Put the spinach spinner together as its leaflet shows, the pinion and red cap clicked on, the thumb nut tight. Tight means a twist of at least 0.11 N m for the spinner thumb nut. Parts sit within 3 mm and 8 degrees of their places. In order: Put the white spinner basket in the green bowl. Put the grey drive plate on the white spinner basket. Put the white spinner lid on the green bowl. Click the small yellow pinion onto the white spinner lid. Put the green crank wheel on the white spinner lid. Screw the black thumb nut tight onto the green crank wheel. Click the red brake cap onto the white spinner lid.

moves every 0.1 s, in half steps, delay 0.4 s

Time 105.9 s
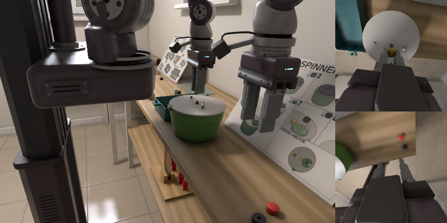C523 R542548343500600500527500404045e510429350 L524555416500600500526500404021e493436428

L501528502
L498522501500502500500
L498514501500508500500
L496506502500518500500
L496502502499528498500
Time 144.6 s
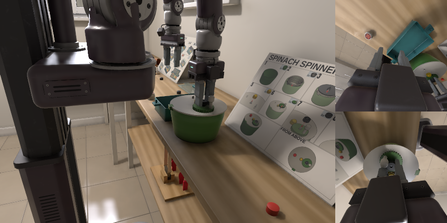C523 R528562405500600499405500470023e510439387 L504548484500600500574500433045e478428466

hold
hold
hold
R497500499502500499515
R497500499502500499509
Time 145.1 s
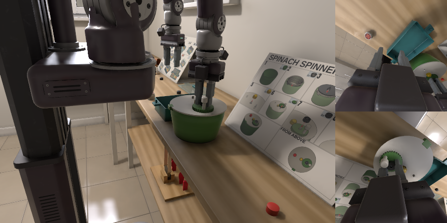C523 R528562404499600500417500556023e510439387 L504548484500600500574500433045e478428466

hold
R499498498
R499498498499476498500
R499498498499432498500
R499498498500400500500
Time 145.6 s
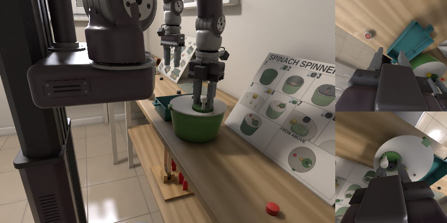C523 R527562404500600500418500557032e510439387 L504548484500600500574500433045e478428466

R499498498500388500500
R499498498500388500500
R497500499500388500500
R497500499499388498500
R499498498499388498500
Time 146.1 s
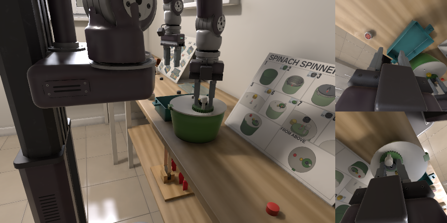C523 R528562404500600500400500508032e510439387 L504548484500600500574500433045e478428466

R499498498500388500500
R498500496498388501500
R498500496500390500500
R499498498500388500500
R499498498499386498500
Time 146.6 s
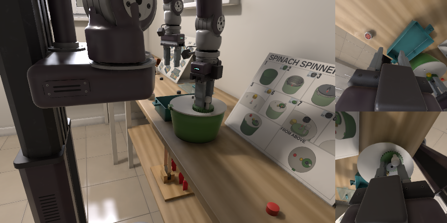C523 R528562405500600500443500418032e510439387 L504548484500600500574500433045e478428466

R497498499499386498500
R497500499500388500500
R499500498500390500500
R499498498499390498500
R499498498499386498500
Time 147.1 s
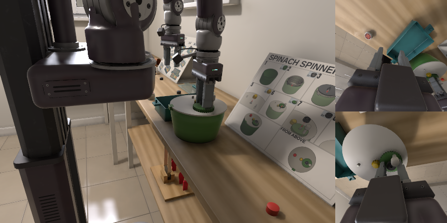C523 R528562404500600500542500409032e510439387 L504548484500600500574500433045e478428466

R499498498499388498500
R499500498498388501500
R497500499498388501500
R497500499499388498500
R499498498499388498500
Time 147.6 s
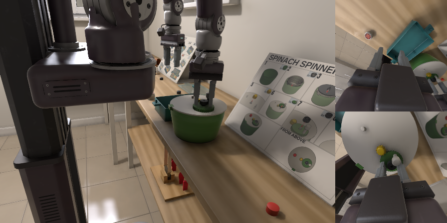C523 R528562404500600500599500489032e510439387 L504548484500600500574500433045e478428466

R499498498500390500500
R499498498500388500500
R497500499500388500500
R497500499500412500500
R497498499500456500500
